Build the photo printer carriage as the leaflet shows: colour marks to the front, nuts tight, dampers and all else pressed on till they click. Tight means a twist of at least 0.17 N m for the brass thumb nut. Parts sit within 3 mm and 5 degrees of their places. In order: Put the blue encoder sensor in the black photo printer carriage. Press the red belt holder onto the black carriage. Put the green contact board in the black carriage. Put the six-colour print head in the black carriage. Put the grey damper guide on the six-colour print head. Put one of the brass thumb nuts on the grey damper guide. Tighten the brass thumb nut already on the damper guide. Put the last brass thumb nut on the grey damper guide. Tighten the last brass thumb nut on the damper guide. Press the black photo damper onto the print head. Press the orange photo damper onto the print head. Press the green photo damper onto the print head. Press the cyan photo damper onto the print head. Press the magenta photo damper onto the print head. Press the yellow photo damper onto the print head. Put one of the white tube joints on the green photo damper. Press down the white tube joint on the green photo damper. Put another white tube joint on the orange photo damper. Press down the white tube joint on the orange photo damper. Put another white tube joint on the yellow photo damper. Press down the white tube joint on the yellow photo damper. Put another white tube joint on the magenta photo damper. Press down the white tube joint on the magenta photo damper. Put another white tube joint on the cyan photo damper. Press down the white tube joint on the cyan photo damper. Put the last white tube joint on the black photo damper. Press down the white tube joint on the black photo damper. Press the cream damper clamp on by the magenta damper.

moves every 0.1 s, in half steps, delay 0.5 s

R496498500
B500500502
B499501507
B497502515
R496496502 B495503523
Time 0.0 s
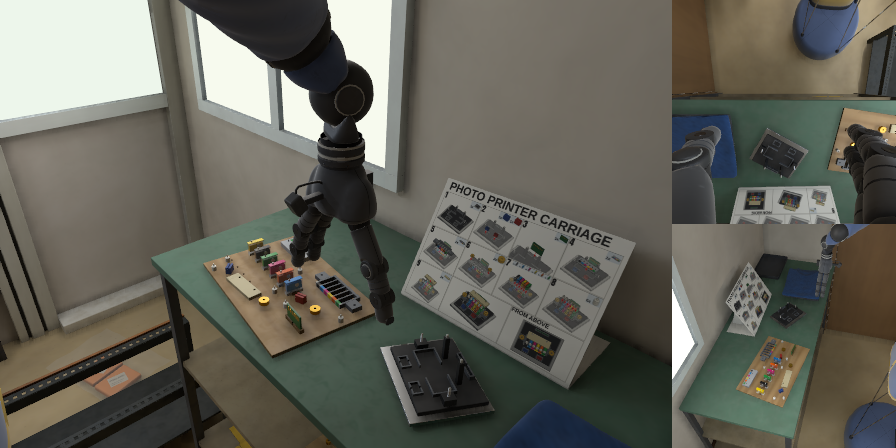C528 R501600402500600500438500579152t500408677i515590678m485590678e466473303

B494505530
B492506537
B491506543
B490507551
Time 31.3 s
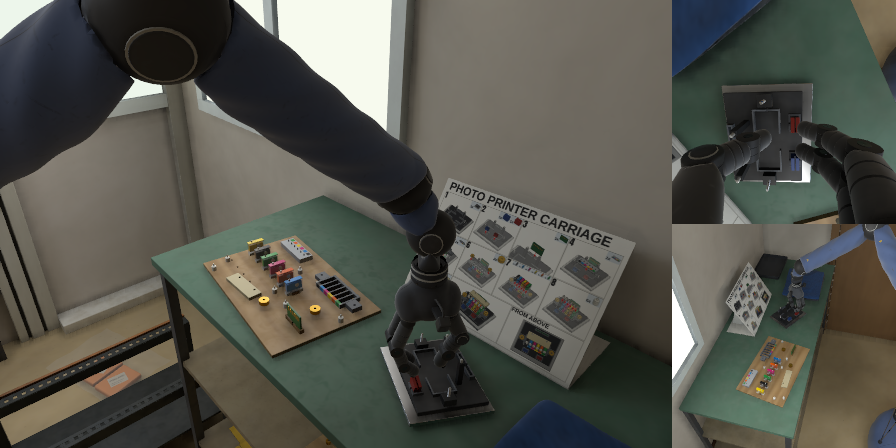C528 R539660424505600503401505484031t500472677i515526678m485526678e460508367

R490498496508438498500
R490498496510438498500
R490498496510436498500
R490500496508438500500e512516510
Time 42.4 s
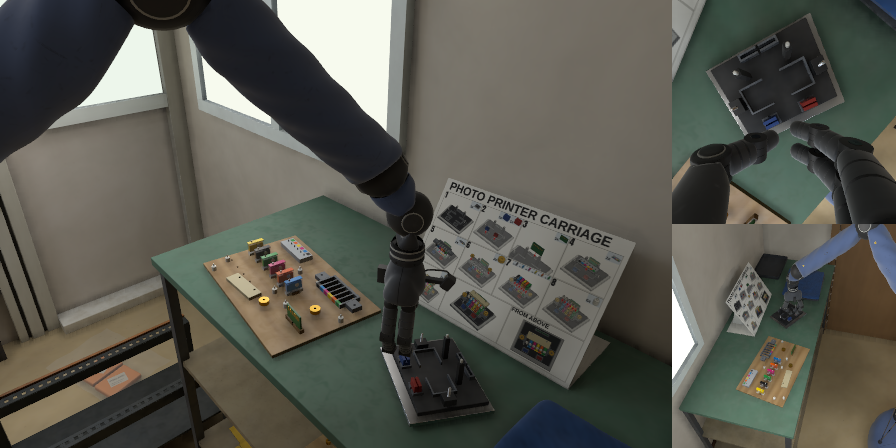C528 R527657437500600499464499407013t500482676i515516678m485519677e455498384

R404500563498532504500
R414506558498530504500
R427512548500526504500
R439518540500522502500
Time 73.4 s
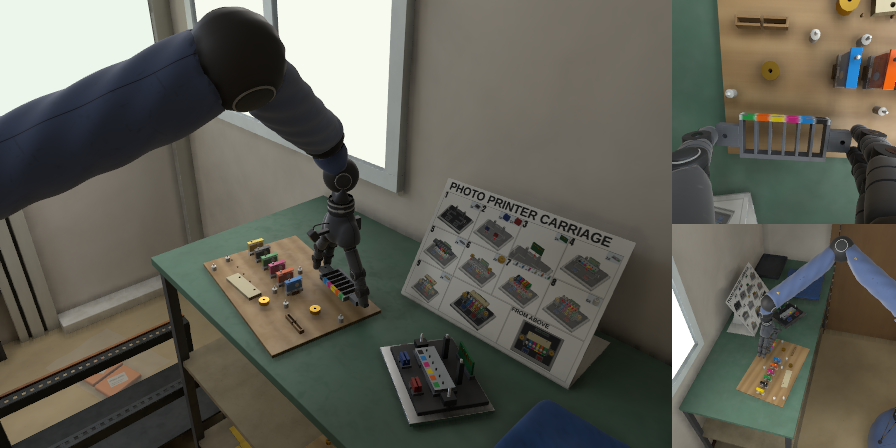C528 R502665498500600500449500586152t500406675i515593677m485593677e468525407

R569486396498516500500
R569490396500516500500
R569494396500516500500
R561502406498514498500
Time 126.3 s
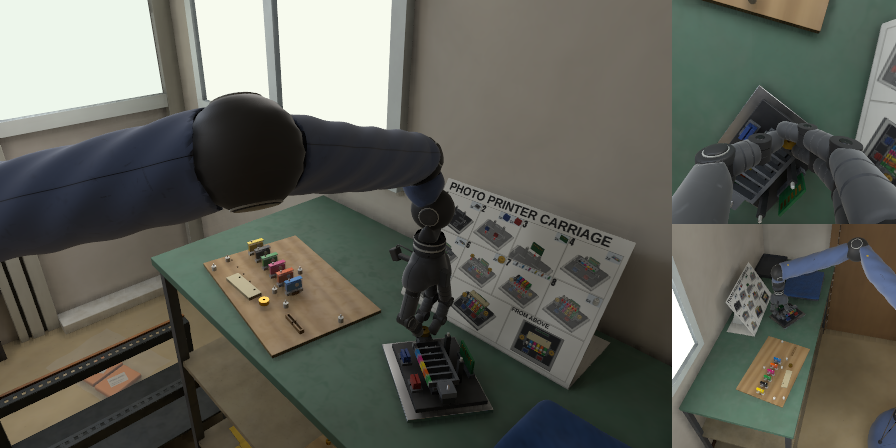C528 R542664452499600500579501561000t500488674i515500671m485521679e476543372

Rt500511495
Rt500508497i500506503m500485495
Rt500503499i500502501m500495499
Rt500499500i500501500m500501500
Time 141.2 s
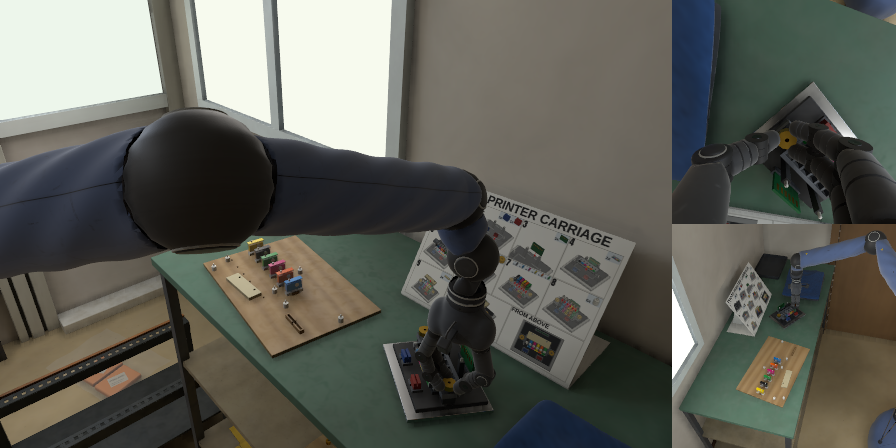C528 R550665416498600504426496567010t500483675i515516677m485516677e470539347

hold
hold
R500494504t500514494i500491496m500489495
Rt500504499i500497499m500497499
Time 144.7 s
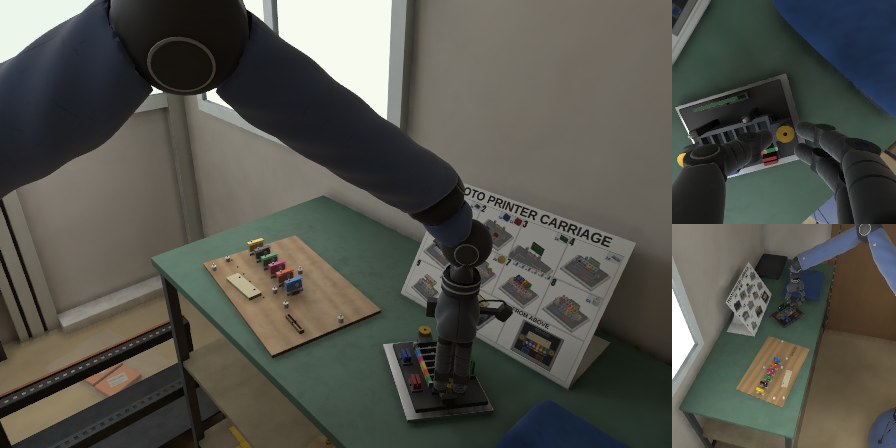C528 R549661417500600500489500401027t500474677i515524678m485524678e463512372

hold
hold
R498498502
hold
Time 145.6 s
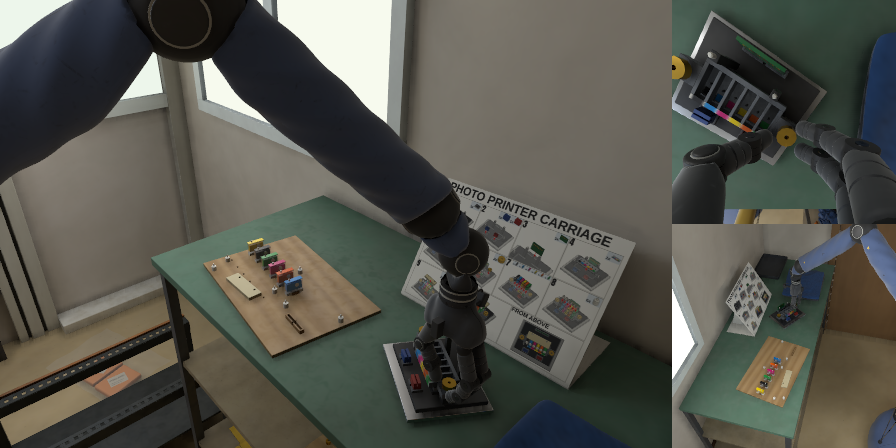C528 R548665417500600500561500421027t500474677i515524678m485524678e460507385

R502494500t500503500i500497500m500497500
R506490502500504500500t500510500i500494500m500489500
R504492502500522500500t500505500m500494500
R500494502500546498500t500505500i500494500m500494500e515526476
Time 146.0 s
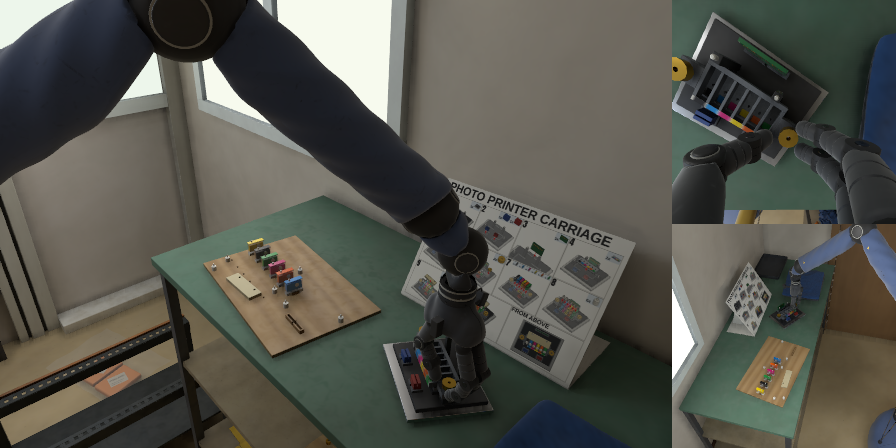C528 R548665417500600500561500421027t500475677i515524678m485524678e460507386

R498496502500578498500t500501500i500494500m500499499
R500496502500600498500t500506498i500497499m500494498
R500496502500610500500t500514494i500492496m500487495
R500496502500610500500t500521490i500487493m500481492e525552455
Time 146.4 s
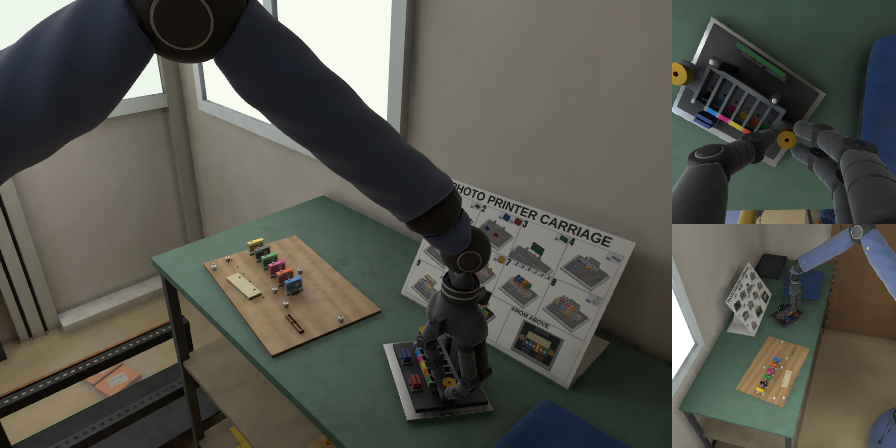C528 R549664418500600500559500419017t500480677i515520678m485519679e461507386

R500496502500610498500i500486494
R500494502500610498500t500519491i500486494m500481492
R498492502500610500500t500519491e523558467
R498492502500610500500i500485494e523562469
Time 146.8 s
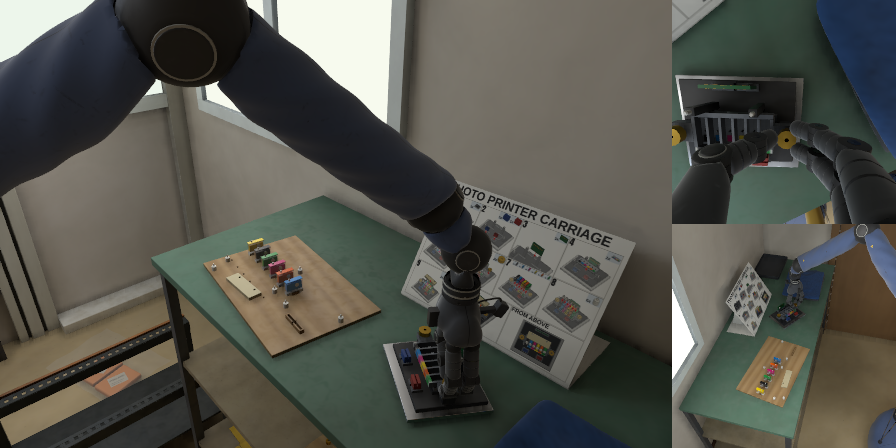C528 R549664417500600500500500400014t500481677i515517678m485519679e463511376

R498494502498610500500e521560477
R498492502498610500500
R496492502500608498500
R496492504500606498500
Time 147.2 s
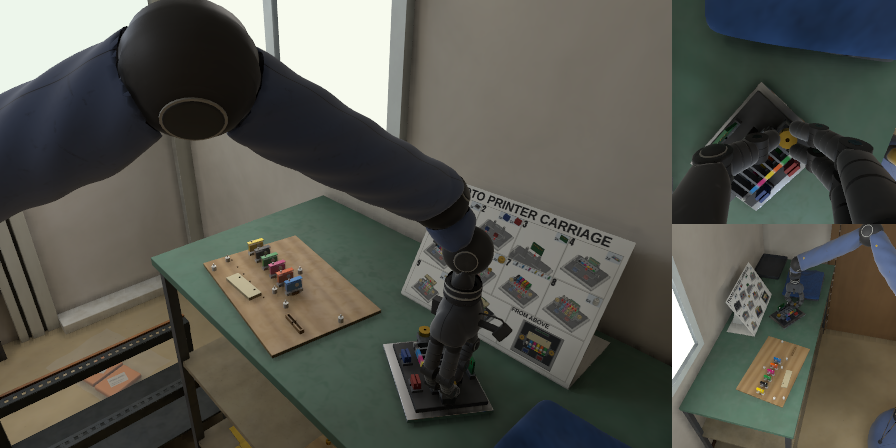C528 R550664417500600501425500434011t500484676i515516677m485518678e466520364

R496492504500606500500
R498494504500606500500e516564488
R496496504502602500500
R498502502500600500500t500511495i500488495m500489496
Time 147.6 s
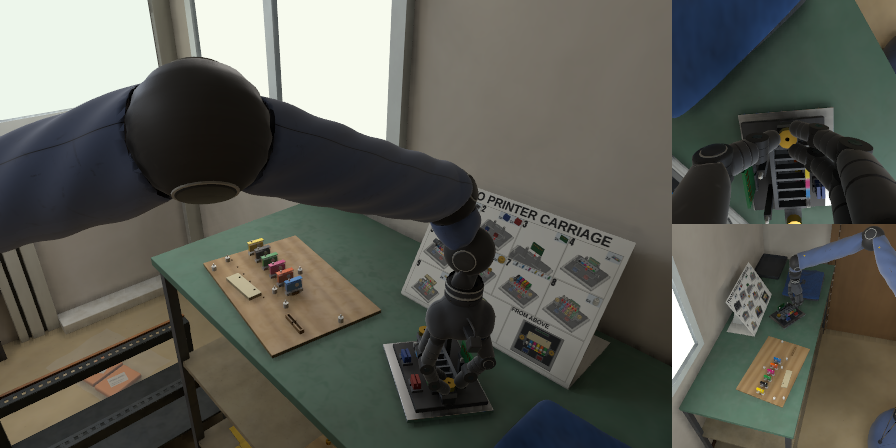C528 R550664416500600500401500510010t500484675i515516678m485517678e469530354

R496502502500600500500
R496502504500602498500
R496502504502602498500t500510496i500490496m500491496
R496502504502600500500t500509496i500491496m500492496
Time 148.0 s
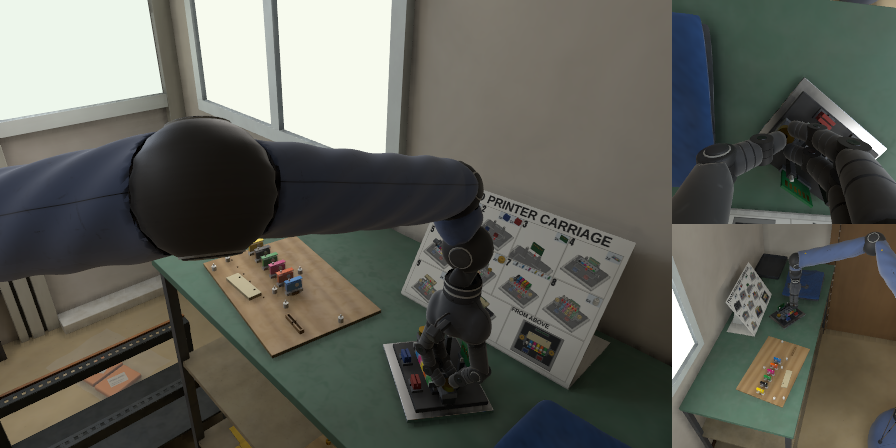C528 R550663416500600500439500579000t500491672i515514677m485511676e471541347

R496502504502598500500t500508497i500492497m500493497
R496502506502592500500t500507497m500494497e510548504
R496502506502584498500i500493497
R496502508500582498500t500506497i500494497e506510514
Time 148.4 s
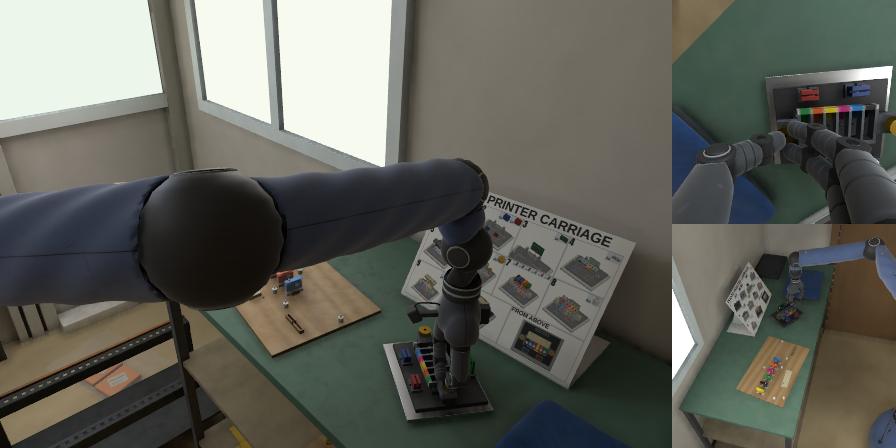C528 R549663416500600499511501599000t500490673i515513677m485510676e472550343

R496502508500580498500t500506498m500495498e504500514
R496502510502580498500m500496498e506522508
R496502508502584498500m500495498
R498502510502590498500e506528508
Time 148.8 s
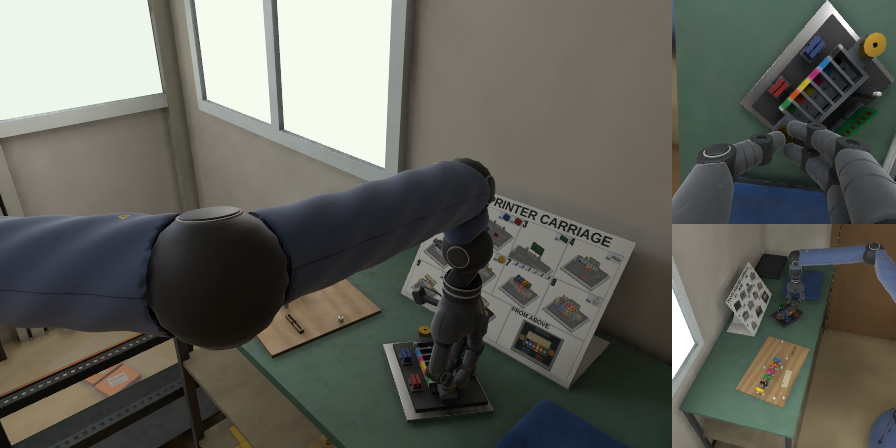C528 R549663416500600500574501567000t500490673i515513677m485510676e473558341

R498502510502574498500e506514512
R498502510502538498500e506512512
Re504512508
Rt500504498i500495498m500496498
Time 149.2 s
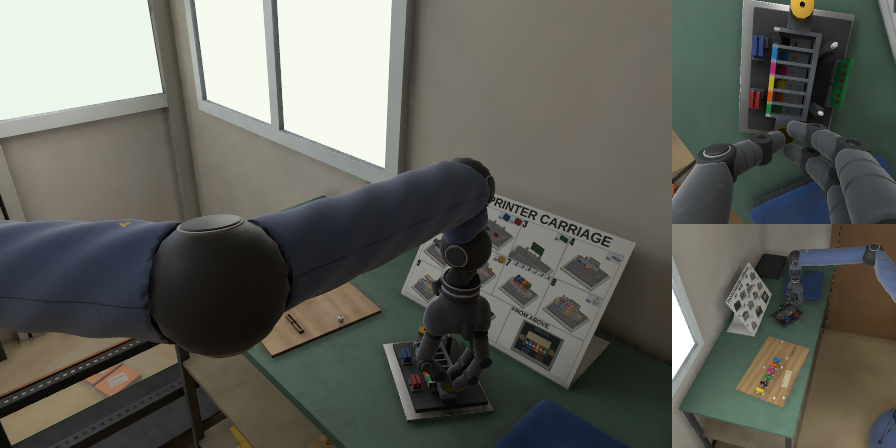C528 R549663416500600499599500512000t500490673i515513676m485510676e473560341

hold
Rt500502499i500496499m500497499
Rt500496501i500502500m500503500
Rt500488503i500508501m500511501
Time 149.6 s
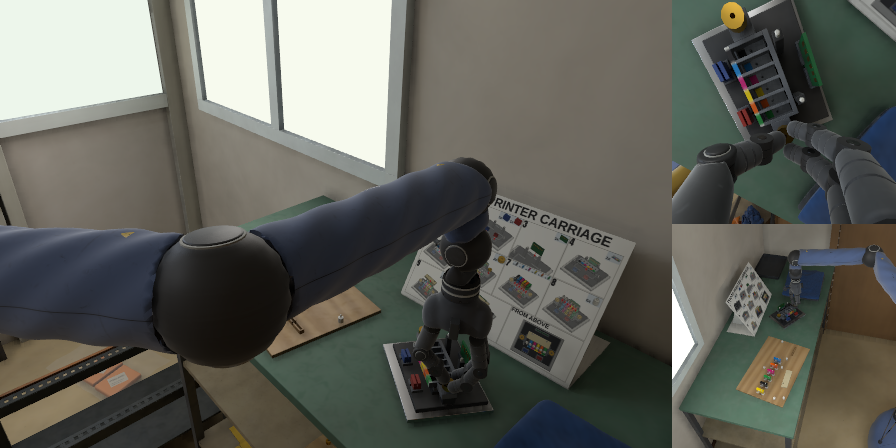C528 R548663416499600499595500469000t500491673i515513676m485510676e474563341

Rt500484504i500511502m500513502
Rt500482505m500512502
Rt500487503m500506501
Rt500497500i500502500m500502500
Rt500501500
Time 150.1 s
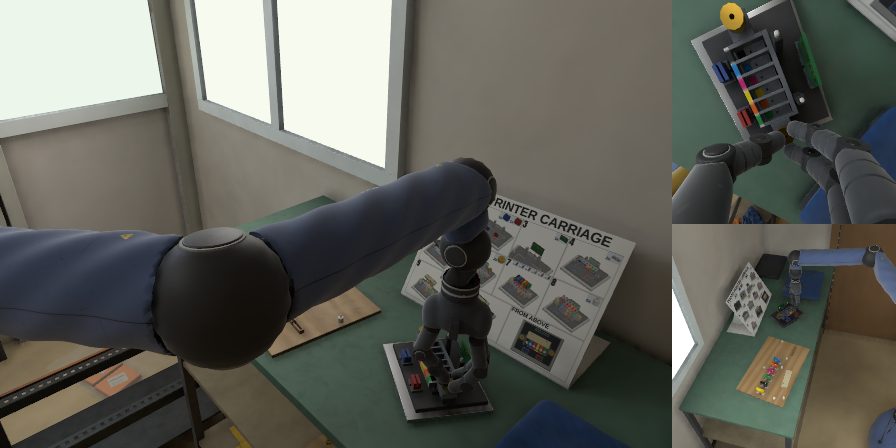C528 R548663416500600500595500469000t500490673i515514676m485512676e473563341

R498492500500488500500e503484518
R498486500500468500500t500502500e499446524
R496484500500450500500e495420530
R496484498500440500500e495434528
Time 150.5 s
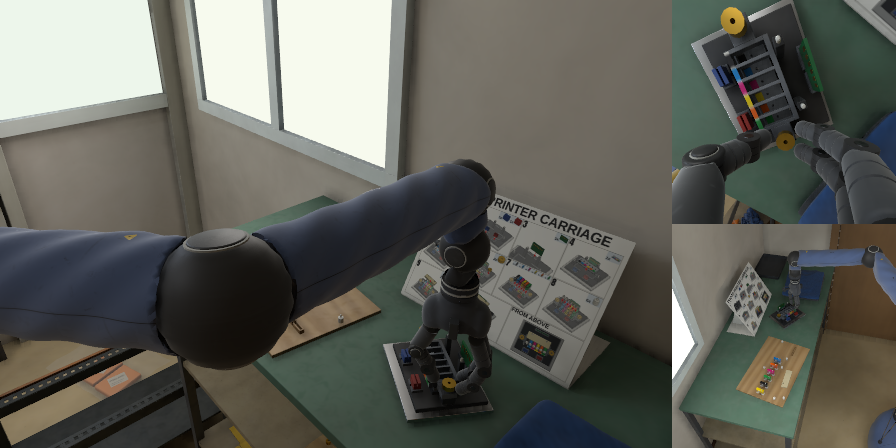C528 R549664418500600500595500470030t500472677i515523678m485524678e474564341

R496486498500436500500
R498490498500434500500
R500494498500422502500
R498496498500408502500
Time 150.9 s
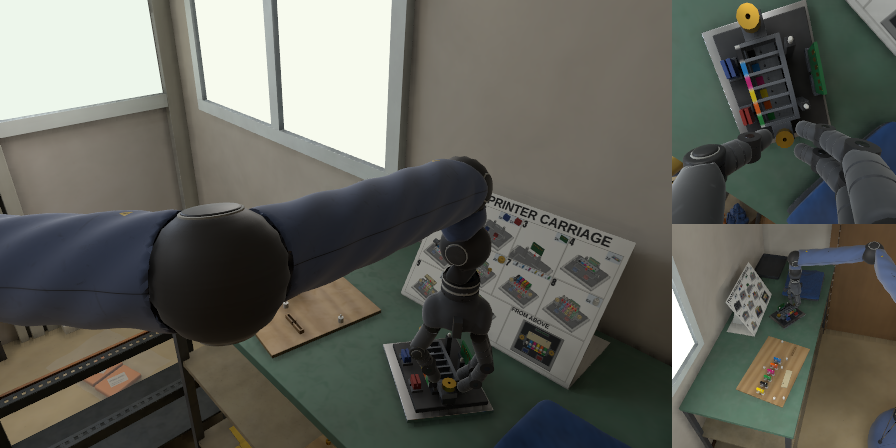C528 R549663417500600500599500485028t500474677i515524678m485524678e473557342

R498496500500402500500
R498496498500396500500
R498496498500396500500
R500498500500396500500
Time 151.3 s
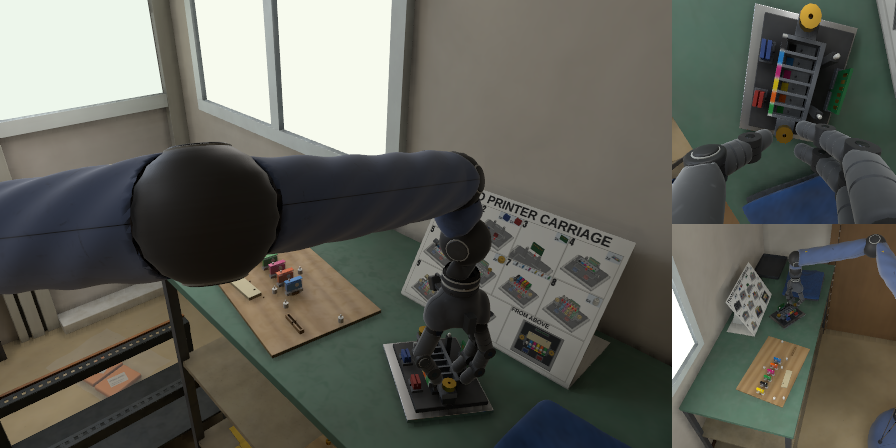C528 R549661417500600500594500535027t500474677i515524678m485524678e471545345

R500498500500396502500
R500498500500392502500
R500496502500392500500
R498496500500392500500
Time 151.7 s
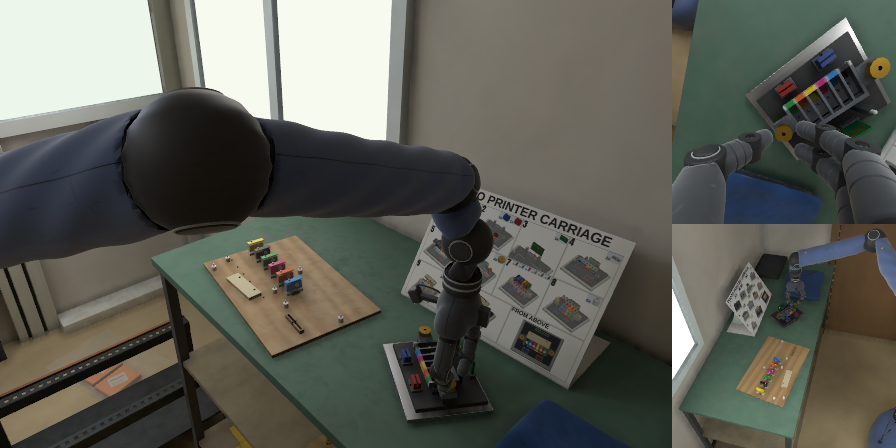C528 R549660416500600500544500590027t500474677i515524678m485524678e470536349

R498496500502392500500
R498496500502390500500
R498498502500392500500
R498498504500392500500
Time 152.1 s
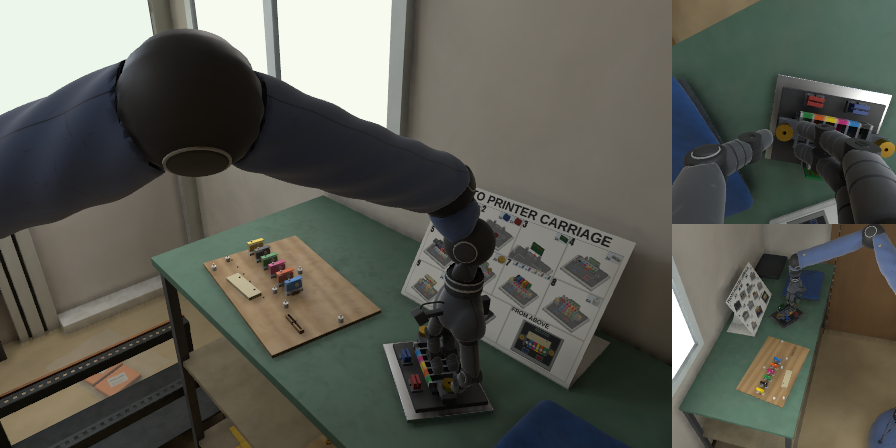C528 R550661416499600499465500594027t500475677i515524678m485524678e467525357

R498498504500392500500
R496496502502392500500
R496496500502390500500
R496496500500392500500
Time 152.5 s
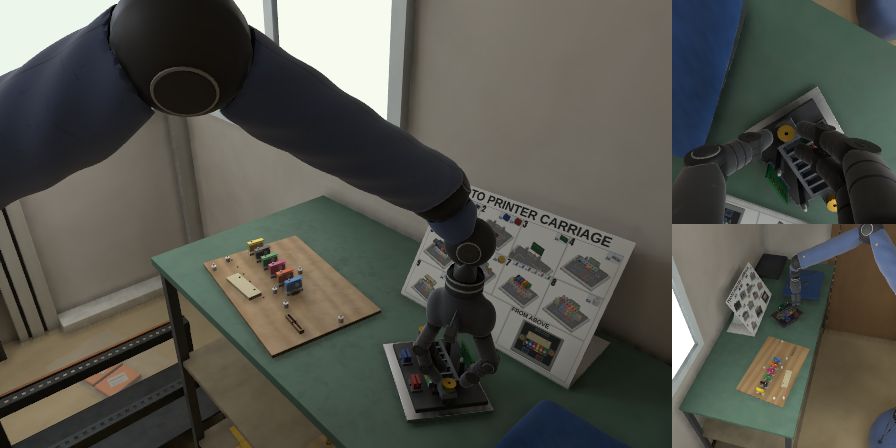C528 R550660417500600500407500537027t500475677i515524678m485524678e464515367

R494496502500392500500
R494498502500390500500
R496502500502392502500
R496508500502392502500e502516558
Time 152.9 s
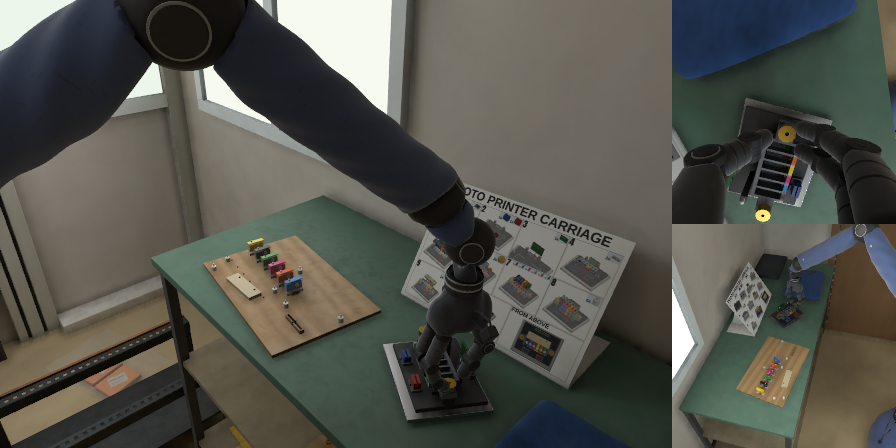C528 R550661417500600500410500456027t500475677i515524678m485524678e461508380

R496512500502392500500e502522560
R494512498500392500500e502524564
R494508498500420500500e505524548
R496502498502466500500
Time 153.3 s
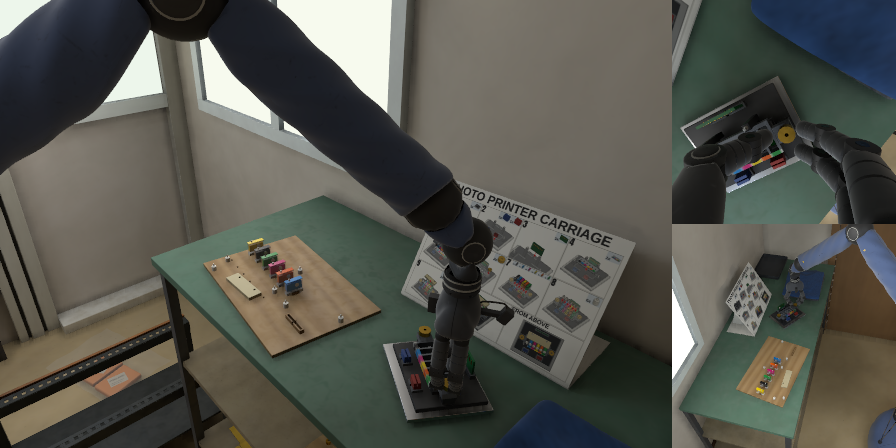C528 R549661418500600499472499404027t500475677i515524678m485524678e458503395

hold
R498496500500500500500
hold
Rt500502500i500499500m500499500
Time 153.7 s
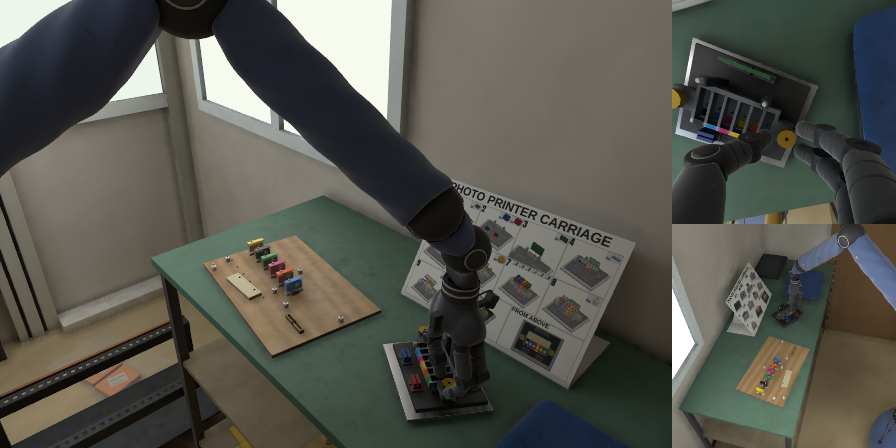C528 R549664418500600499549499413027t500475677i515524678m485524678e456504408

Rt500506500i500491500m500491500
Ri500490500m500489500
Rt500506500i500495500m500495500
R498496500
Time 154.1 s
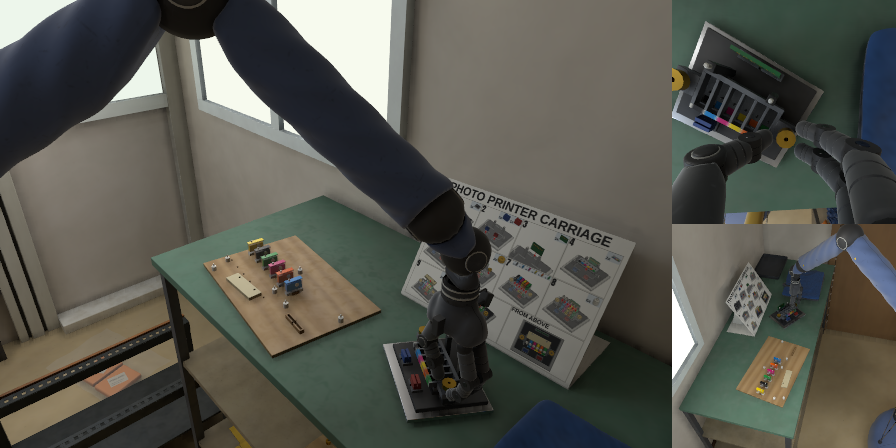C528 R549664418500600500556500417027t500475677i515524678m485524678e456505410

Rt500509496i500493497m500493497
Rt500516493i500487495m500487495
Rt500515493
Rt500515494i500487496m500488496
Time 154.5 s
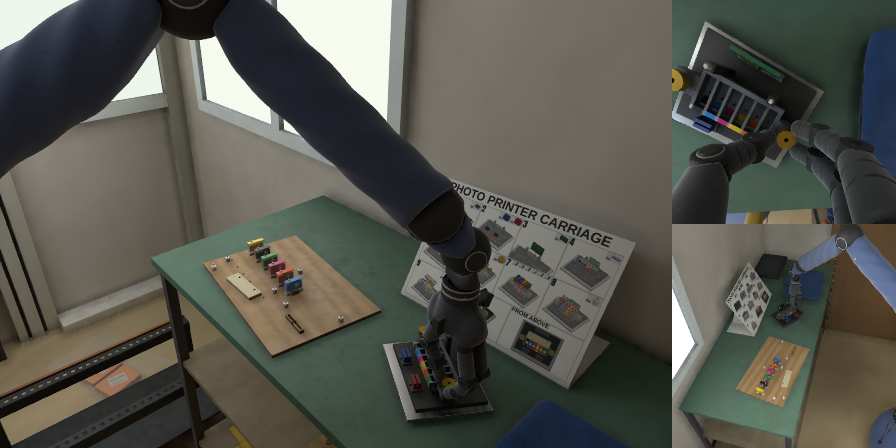C528 R549664418500600500556500417016t500479677i515518679m485518679e456505411

R498494500500514500500
R500494502500538500500
R500494502500566498500t500516493i500487495m500488495
R502494502500592498500
R502494502500606498500t500517492i500486494m500486494
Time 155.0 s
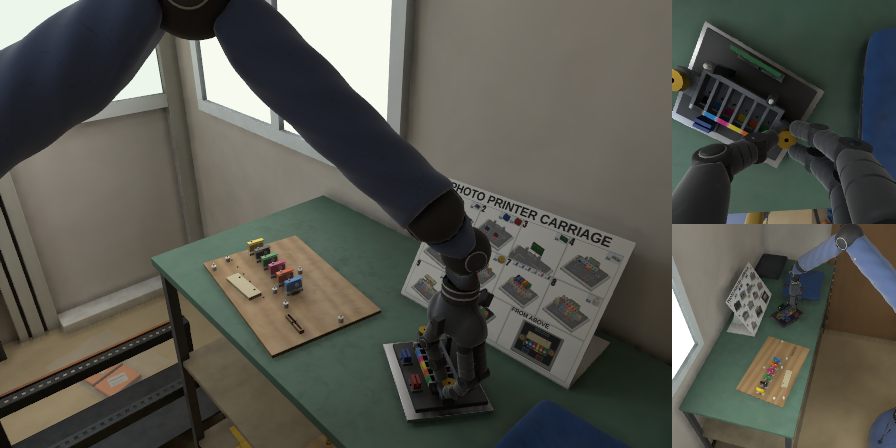C528 R549664418500600500556500417012t500482676i515516678m485516678e456505411

R502494502500610498500t500518492i500485494m500485494
R502494502500610498500t500519491i500484493e524526435
R500492502500612498500
R500492502500612498500m500484494
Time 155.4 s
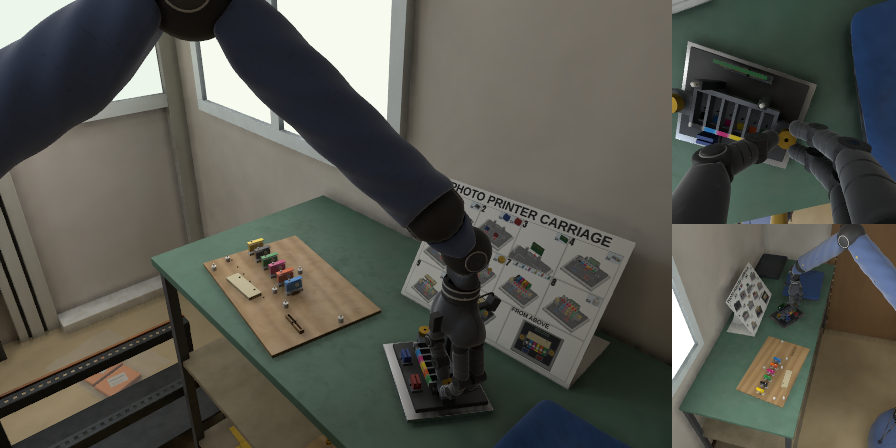C528 R549664418500600500531500405011t500483676i515516678m485516678e457505406

R500492502500612498500
R500492502500612500500
R498492502500610500500
R498492502500610498500
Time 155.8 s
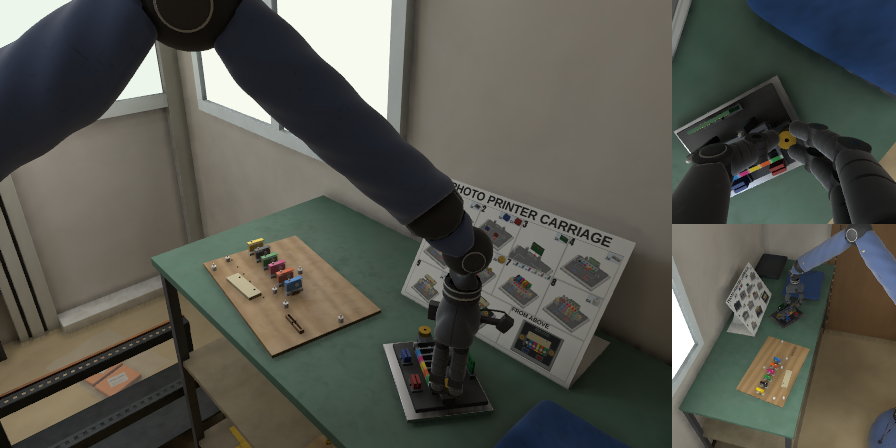C528 R550664418500600500452500412010t500483676i515516678m485516678e460506392

R498492504500612498500
R498492504500612498500
R498492504500612498500
R496492504500610500500
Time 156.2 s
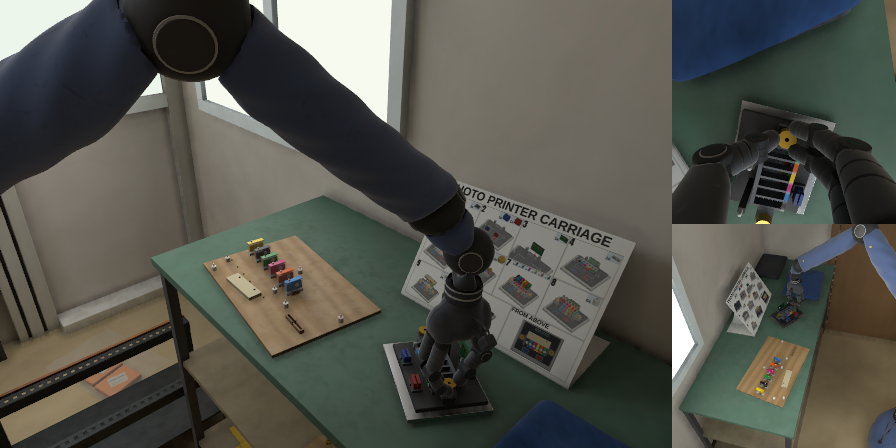C528 R550664417500600500402500478010t500483676i515516678m485516678e463511377

R496490506500612500500
R498490506500610498500
R498490506500608498500
R496490506500606498500
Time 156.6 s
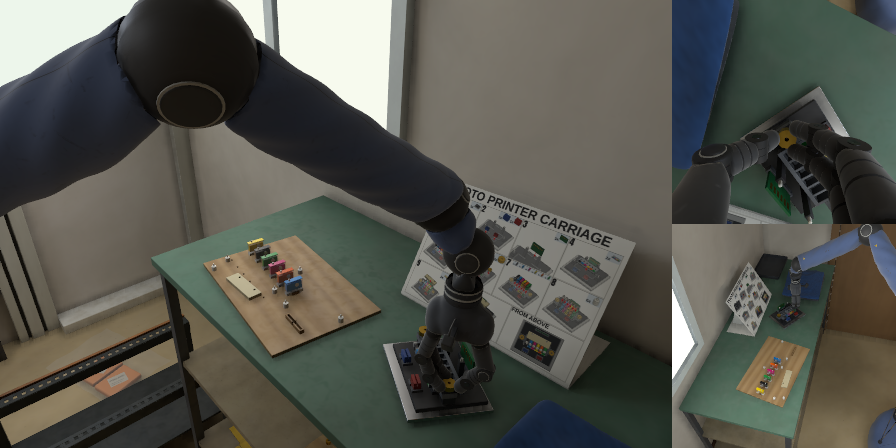C528 R550664416500600500419500558010t500483676i515516678m485515678e466519365

R496490506502606500500
R496490506502604500500
R496490506500604498500
R496490508500602498500
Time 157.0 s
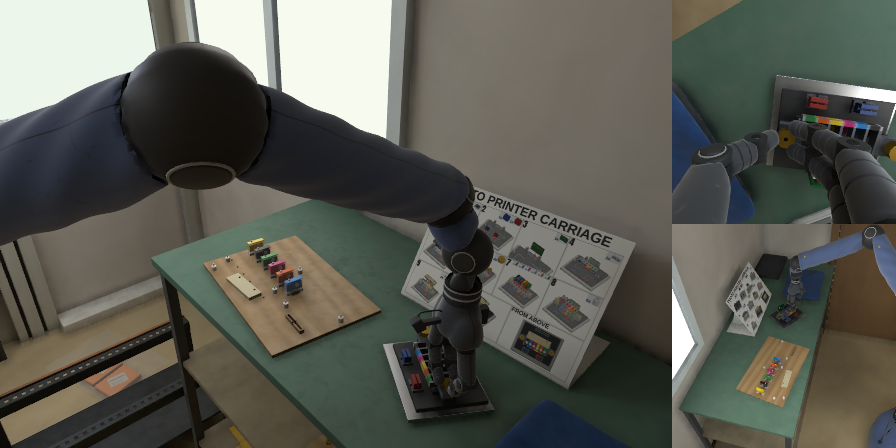C528 R549665416500600500489500599010t500482676i515515678m485515678e468529355

R498490508502600498500
R498490508502602498500t500518492i500486494m500486494
R498494506500602500500
R498502506500598500500t500509496i500492496m500489495
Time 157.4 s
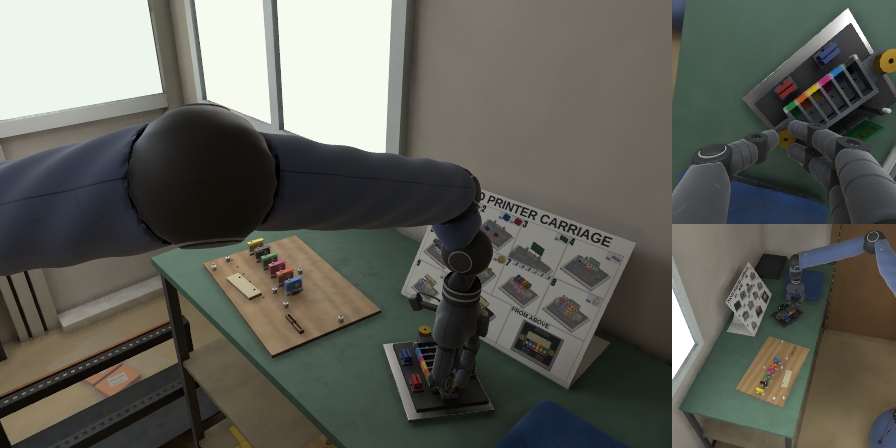C528 R549665416500600500563500577010t500482676i515514678m485515678e470540348

R496502506500566500500t500508497i500492497
R496502504500526500500i500493497m500490496
Rt500507497
R496502504t500506498i500494497m500491496
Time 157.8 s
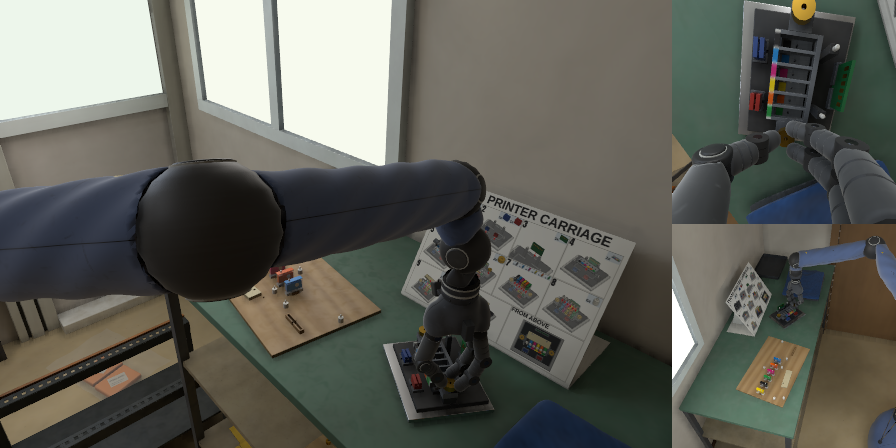C528 R549663417500600500599500512000t500491673i515510676m485513677e472549343

Rt500505498
Rt500501499i500497498m500495497
Rt500493502i500505500m500502499
Rt500485504i500512502m500509501
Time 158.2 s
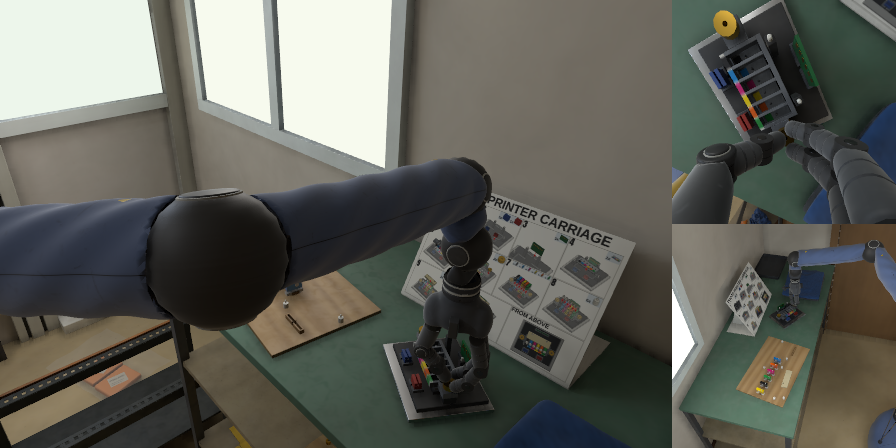C528 R549663417499600500593500463000t500491673i515510676m485513677e473555343

Rt500483504i500513502m500510501
Rt500482505m500509502
Rt500493502m500504501
Rt500499500m500501500
R496494500500498498500
R496490500500482498500
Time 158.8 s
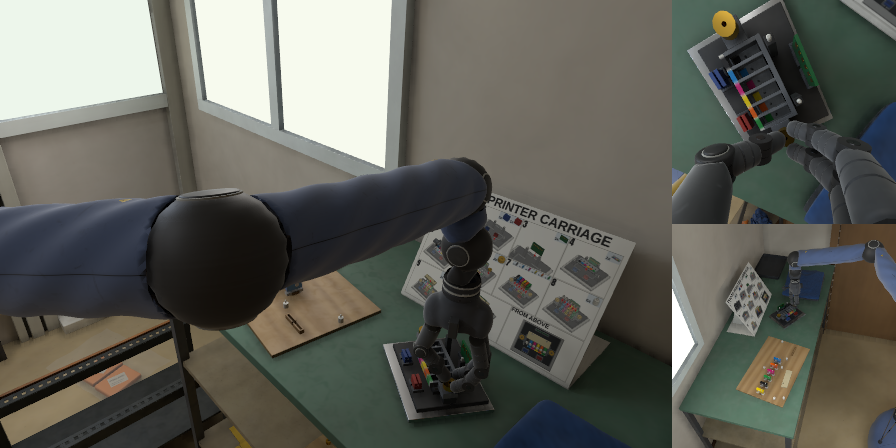C528 R549663417499600500593500463004t500489673i515515676m485516677e473555343

R496484500500458500500t500501500
R498482500500432502500
R498482498500410502500e499470522
R496486498500400500500
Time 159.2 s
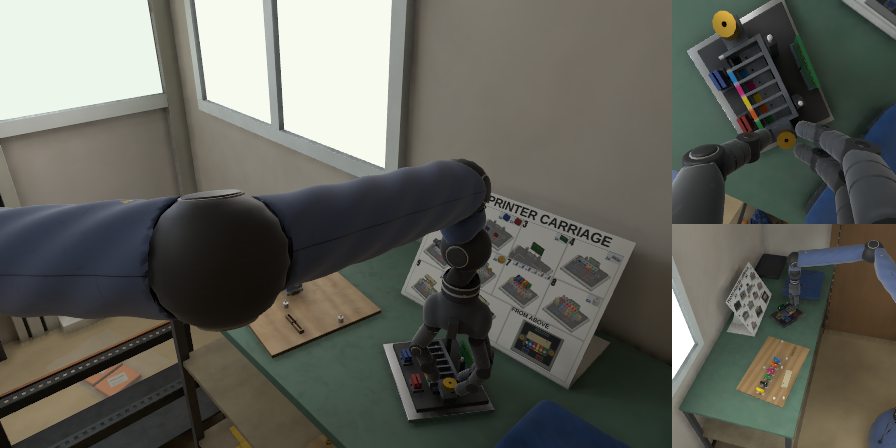C528 R549664417499600500593500463029t500473677i515524678m485524678e473555343

R498494498500400500500
R498496498500400500500
R500498498500398500500
R500498498500398500500
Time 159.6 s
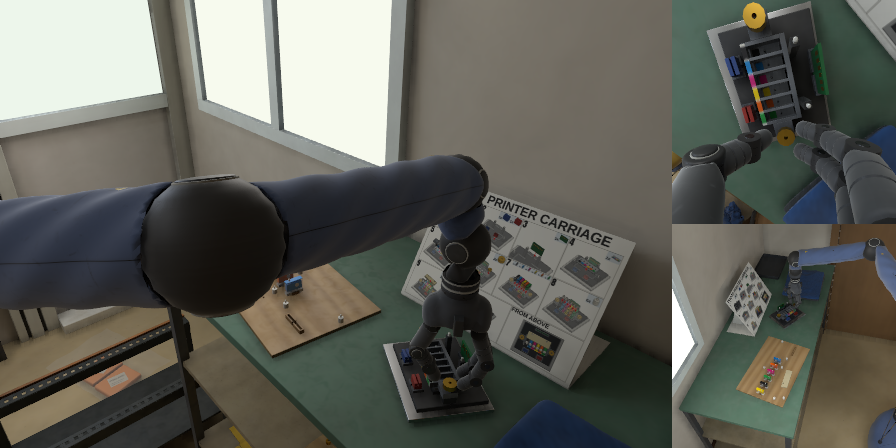C528 R549662417500600500600500493027t500474677i515524678m485524678e472550344

R498496500500396500500
R498496500500396500500
R498496500500394502500
R500498500500394502500
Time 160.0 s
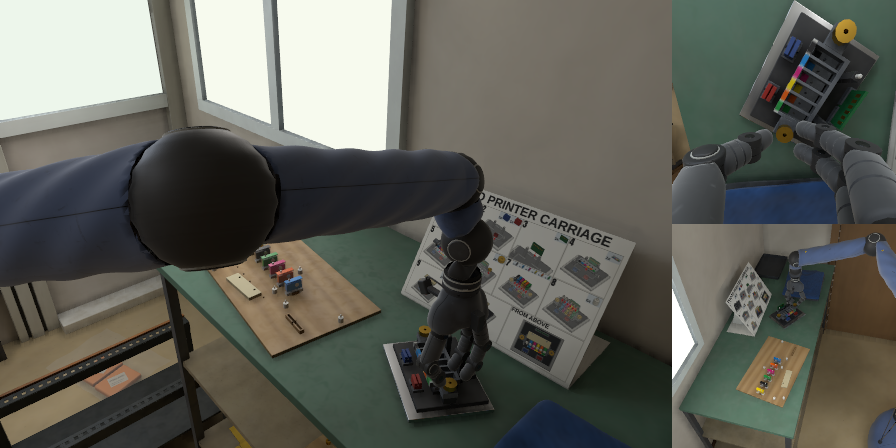C528 R549660417500600500577500564027t500474677i515524678m485524678e471541346

R500498500500392500500
R500496500500390500500
R498496502500390500500
R498496502500390500500
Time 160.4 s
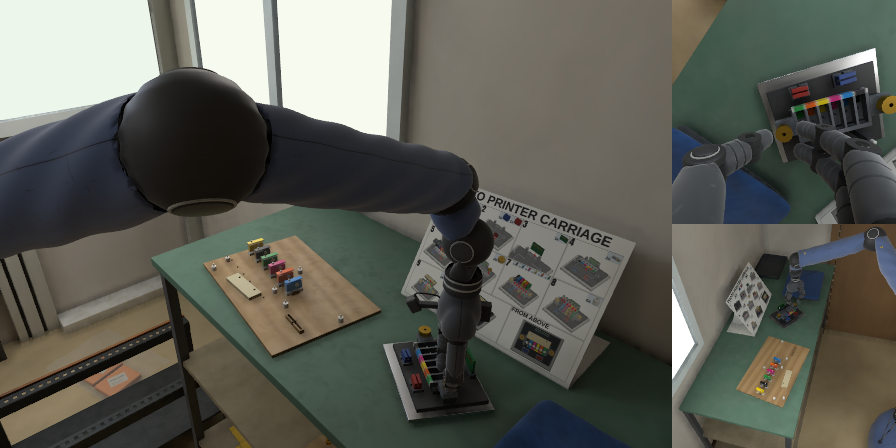C528 R549660417500600500510500600027t500474677i515524678m485524678e469531352

R498496502502388500500
R498496502502390500500
R496498502500390500500
R496498502500390500500
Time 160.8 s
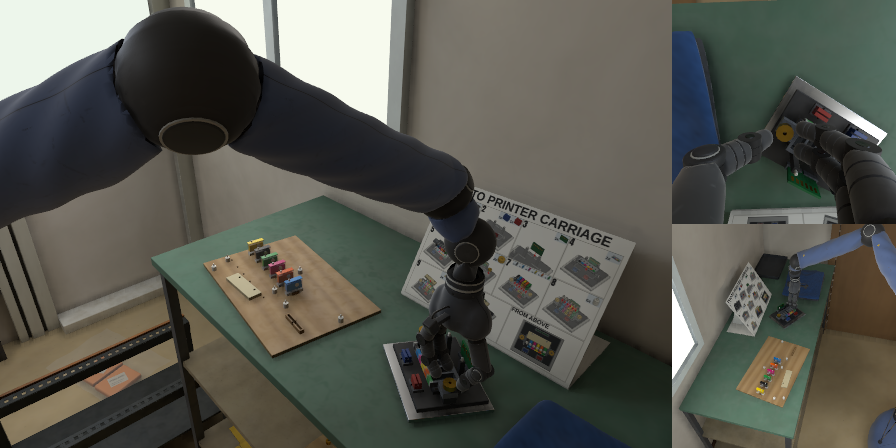C528 R550661417499600500433500574027t500474677i515524678m485524678e466520362

R496498502502390500500
R496496502502390500500e494492556
R496496500502388500500
R494498500500390500500
